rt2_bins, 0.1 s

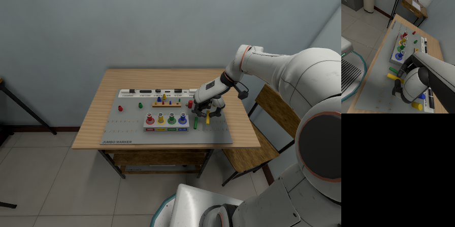R 469 118 892, -3 -23 -97, -3 97 -23, 0, tips 25 52 154, 26 81 156, 9 64 89, -14 60 80, -31 59 73. Camera 15 176 1435, 61 16 -78, 26 -97 0

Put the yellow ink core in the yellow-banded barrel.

0 127 132 134 120 118 121 255 128 128 128 128 128 128 128 128 128 128 128 128 128 128 128
